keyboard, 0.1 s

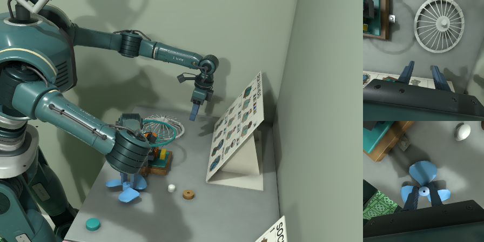R -100 846 1180, 0 100 0, 82 0 -57, 27. L 108 771 1536, -17 98 4, 21 0 98, 47. Base. Camera 882, 4 46 89, 100 -8 0

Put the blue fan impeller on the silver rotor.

R> r19 x27
